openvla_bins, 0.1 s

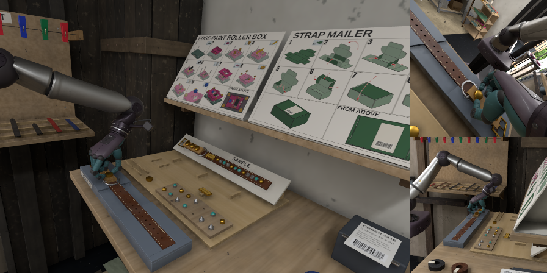R -307 128 742, -9 95 30, -51 21 -83, 13, tips 17 27 106, 18 66 108, 6 44 74, -10 40 66, -21 39 60. Base. Camera 402, 8 -95 -30

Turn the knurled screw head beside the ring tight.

128 128 128 128 128 128 35 128 128 128 128 128 128 128 128 128 128 128 128 128 128 128 128 128 128
